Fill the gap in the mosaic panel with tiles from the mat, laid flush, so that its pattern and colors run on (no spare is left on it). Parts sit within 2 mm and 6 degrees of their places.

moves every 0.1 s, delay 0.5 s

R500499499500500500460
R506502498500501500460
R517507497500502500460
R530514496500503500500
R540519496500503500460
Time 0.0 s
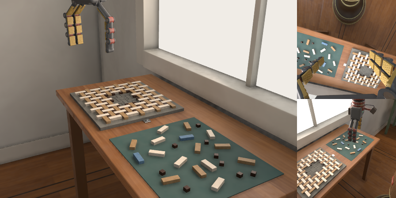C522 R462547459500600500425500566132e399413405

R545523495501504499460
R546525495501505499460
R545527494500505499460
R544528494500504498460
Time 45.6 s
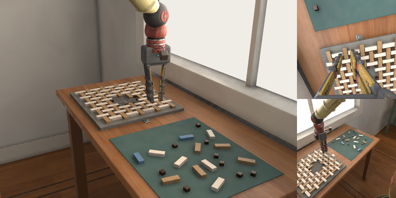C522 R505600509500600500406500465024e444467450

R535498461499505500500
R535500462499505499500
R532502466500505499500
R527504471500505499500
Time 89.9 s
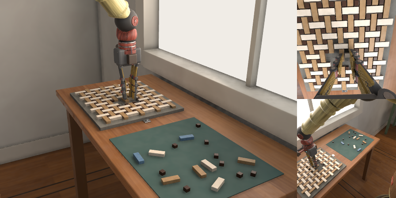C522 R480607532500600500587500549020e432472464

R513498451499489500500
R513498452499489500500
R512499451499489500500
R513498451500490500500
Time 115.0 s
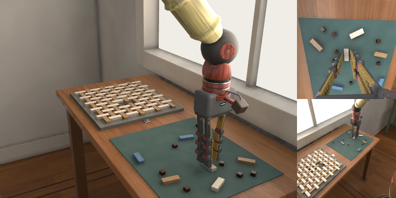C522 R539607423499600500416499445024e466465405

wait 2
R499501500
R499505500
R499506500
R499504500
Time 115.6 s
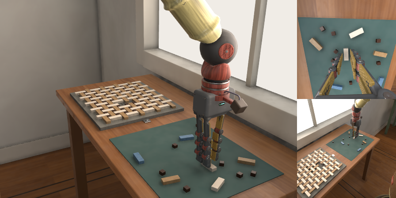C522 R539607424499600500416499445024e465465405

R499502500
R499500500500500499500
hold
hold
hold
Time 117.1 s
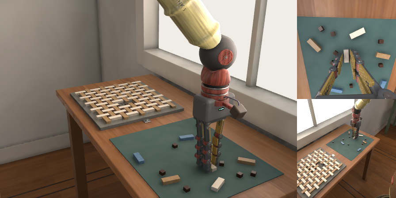C522 R539611423500600500416500445023e466467405

R498490501500502500500
R497481503500504500500
R492475513500509500500
R485476524500513500500
R479482535500516500500
R475490540500517500500
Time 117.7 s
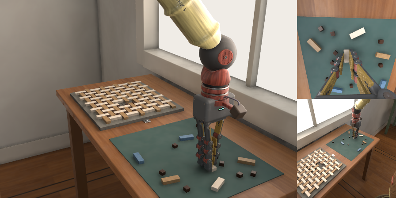C522 R539611423500600500416500445015e466467405

R474496542500518500500
R474498541500518500500
R475498541500518500500
R474498542501518501500
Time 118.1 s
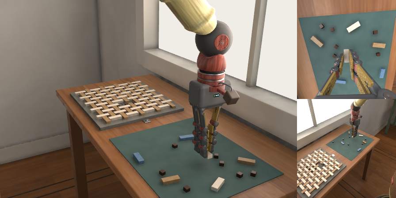C522 R536602429500600500410500456015e462460408

R474498542501517501500
R474498542501517500500
R474498542501518500500
R474498542501518500500
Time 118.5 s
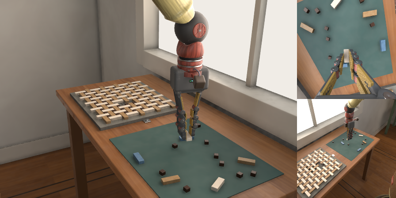C522 R525600447500600499402500481015e456457417

R474498542500518500500
R474498542500518500500
R474498542501517501500
R475498541501517501500
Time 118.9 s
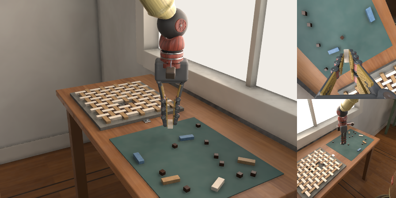C522 R515600465500600499400500508015e450456427

R475498541501518500500
R475498542501518500500
R474499541501518500500
R475499540501518500500
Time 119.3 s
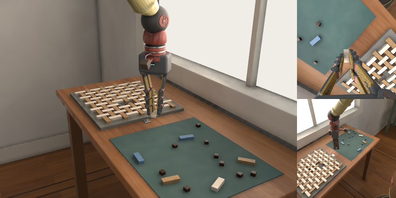C522 R504600483500600499406500535015e444457437

R477500537501517500500
R480502532501517500500
R485506524501517501500
R490508516501515501500
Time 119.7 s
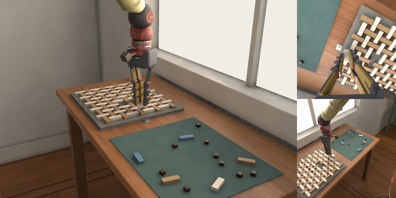C522 R494600500500600499417500555015e438459447

R495508508501511500500
R498505502501506500500
R500501499
hold
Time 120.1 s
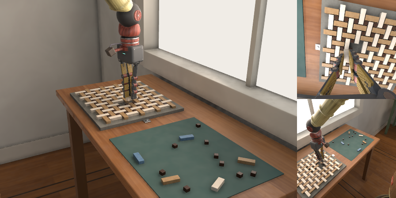C522 R483601518500600499437501577015e432462456

hold
hold
hold
hold
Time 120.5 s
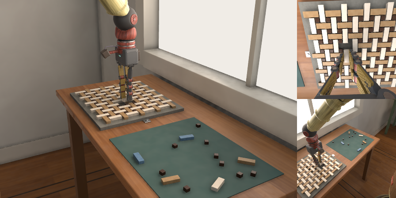C522 R480605523500600500451500587015e432466459

R501499497
hold
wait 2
R500500499
R500502499
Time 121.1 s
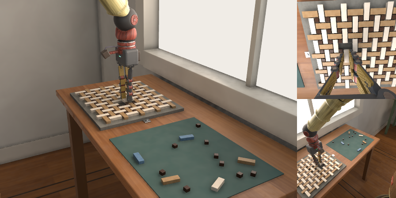C522 R480605523500600500451500587015e432466459

R500503499
R500502498500500500505
hold
R499499498
hold
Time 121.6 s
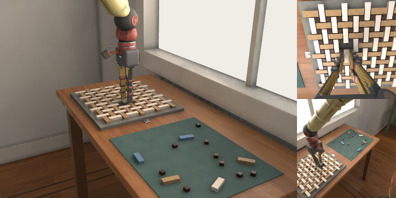C522 R480606523500600500451500587015e432467459

hold
hold
hold
hold
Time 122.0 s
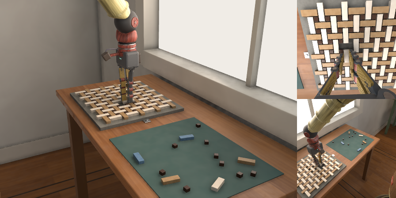C522 R480607523500600500451500587015e432468459

R498496504
R495494509
R495496508
R498500504
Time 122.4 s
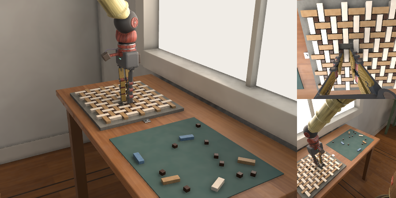C522 R480607523500600500451500587020e432468459

R500501501
R500501500
R500500499
hold
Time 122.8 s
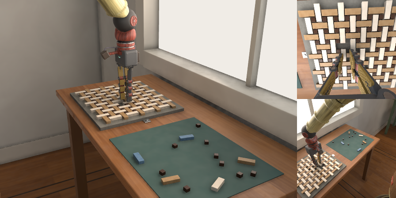C522 R479606525499600500451500587020e431468460

hold
R500491497500501500504
R501484492
R506481480501501500500
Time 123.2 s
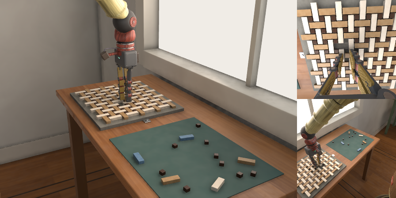C522 R478607526500600500451500587020e431469461

R509484465
R513489455500502500500
R514494451
R514498450499502500500
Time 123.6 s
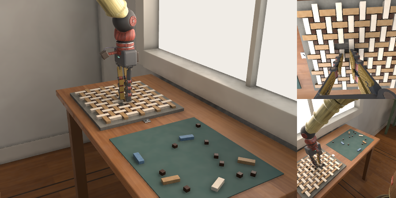C522 R479606526500600500451500587020e431468461

R514499450499502500500
R514499449500502500500
R514498449500502500500
R515498449499502500500
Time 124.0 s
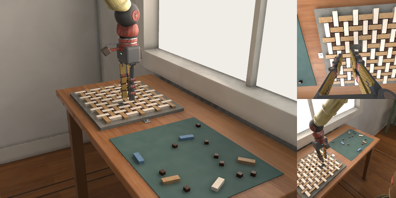C522 R483600511500600501453499588024e432459453

R514499449499502500500
R514499450499502500500
R514498450499502500500
R514498450499502500500
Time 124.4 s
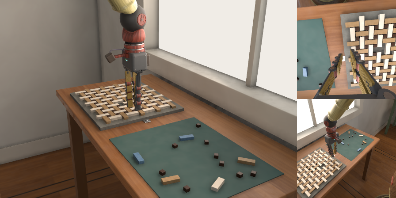C522 R489600489500600501456499590024e436453442

R514498450499502500500
R514498450499502500500
R513499450499502500500
R513499450499502499500
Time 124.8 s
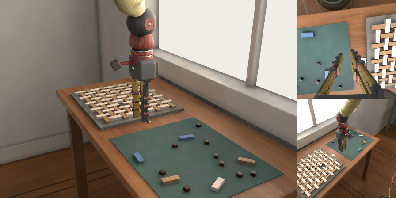C522 R496600468500600501458499591024e441450430

R513498450499502499500
R513498450499502500500
R513499451499502500500
R512502456499502499500
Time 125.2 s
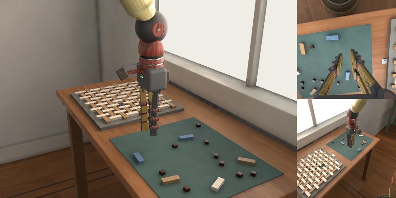C522 R502600449499600501461499592024e445447419

R511505462499502499500
R507509471499502500500
R505512481499502500500
R502511490
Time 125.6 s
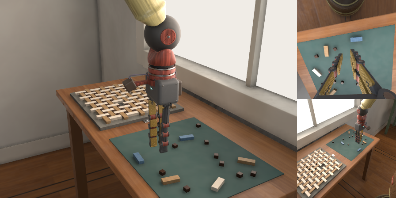C522 R508600427499600501463499593024e448446407

R499508497
R499503500
hold
hold
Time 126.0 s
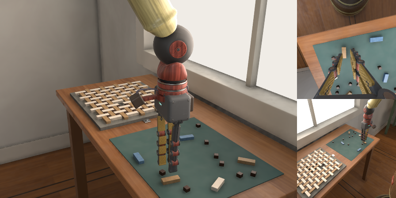C522 R513604409499600501467499594024e452449398

hold
hold
hold
R498498501
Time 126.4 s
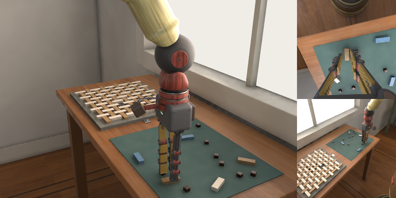C522 R514607408499600500467500594024e455452397

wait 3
R498502500
R498505500
R499506500
R499504500
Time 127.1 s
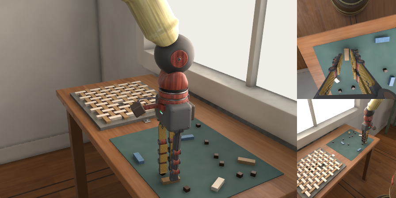C522 R514607408500600500467500594024e455452397

R498502500
hold
hold
R499498500500500500488
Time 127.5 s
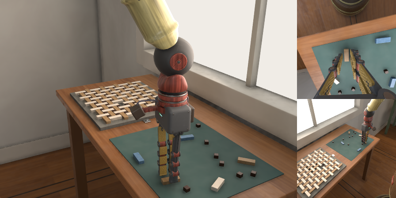C522 R513609408500600500467500594024e455453397

hold
hold
hold
hold
hold
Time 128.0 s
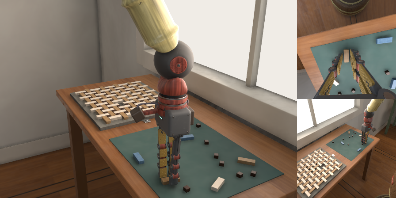C522 R514610408500600500467500594024e456454397

hold
hold
R498490500500502499500
R497482503500504499500
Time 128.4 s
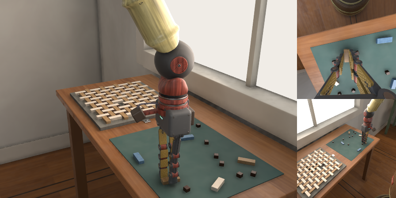C522 R514611408499600500467500594015e456454397

R494476514500508500500
R489476527500512501500
R485483541500515500500
R482490550500516500500
R480496553501516501500
R480497553501516500500
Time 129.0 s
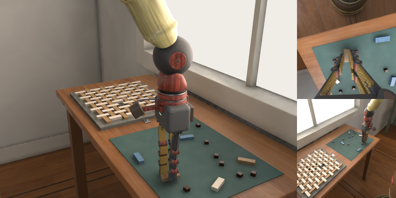C522 R513607409500600500470500595015e454451397

R480498553501517500500
R480498553501517500500
R480498553501516500500
R480499554501516500500
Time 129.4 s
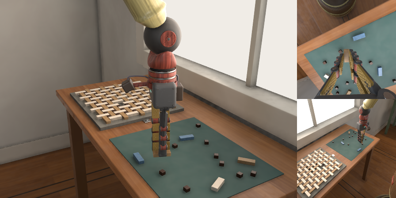C522 R507600425500600499491501600015e448446406

R480499554502516500500
R480499553502516500500
R480498553501517500500
R480498553501517501500
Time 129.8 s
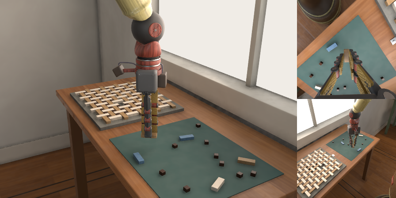C522 R499600448500600499516501599015e443446419

R481498554501516500500
R480498553501516500500
R481499551501516500500
R482499549501516500500
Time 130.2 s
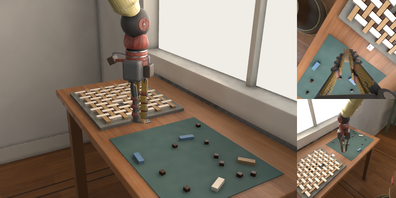C522 R491600471501600500539500592015e438448431

R484501543501517500500
R487502536502517500500
R491505526502515500500
R493508517501514500500
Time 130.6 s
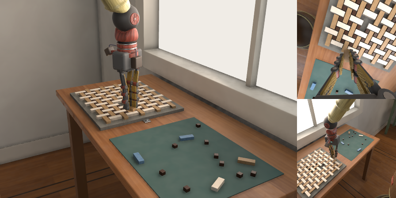C522 R482600495500600499561500580015e433453444

R497508508501510500500
R499505503501505500500
R500502499
hold
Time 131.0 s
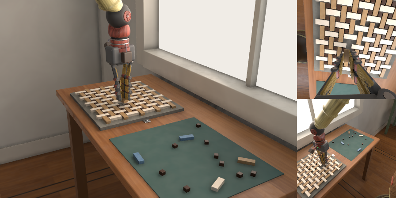C522 R476601513501600499577500564015e429458454

hold
hold
hold
hold
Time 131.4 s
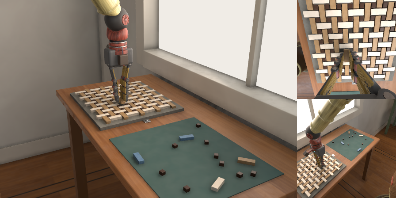C522 R473605520500600500587500550015e428462457

R501498498
R501498497
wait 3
R500501499
R500503499
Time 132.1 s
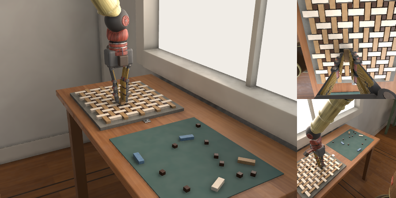C522 R473605519500600500587500549015e428462457

R500503499500501500500
R500501499500501500510
R499500499500500500505
hold
R500498499
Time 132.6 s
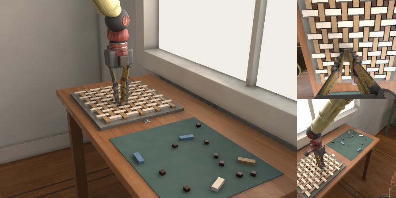C522 R473606519500600500587500549015e429463457

Re504501504
hold
hold
hold
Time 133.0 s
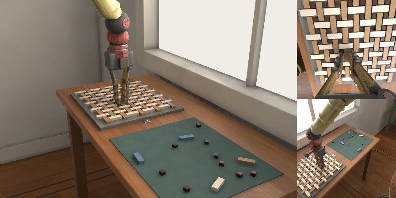C522 R473607519500600500587500549015e429464458

R505496501
R509494504
R509496503
R505500501
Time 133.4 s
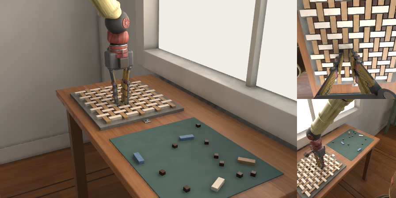C522 R473607519500600500587500549020e429463458

R502502500
R500502499
hold
hold
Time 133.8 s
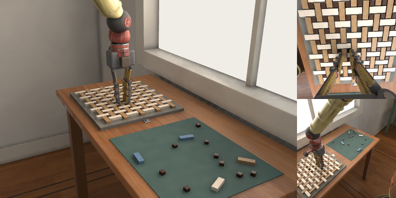C522 R475606520500600500587500549020e430464458

R501492497
R505484495
R517481488
R528484480
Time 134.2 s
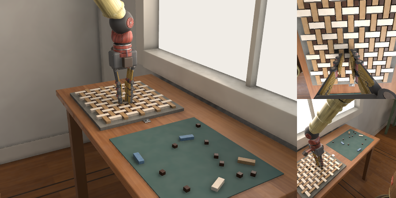C522 R477607521500600500587500549020e431465459

R537489475
R541494474
R541498473
R541498473
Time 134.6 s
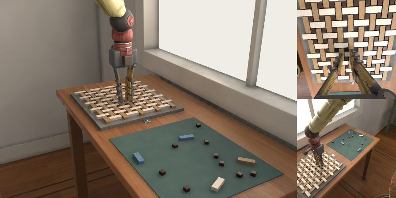C522 R478605520500600500587500549020e430463458

R541497473
R540498472
R541498472
R541499472
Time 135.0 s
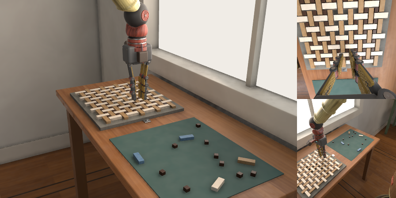C522 R492600511500600500587500549020e438462451

R541499473
R540499474
R537501476
R532505478
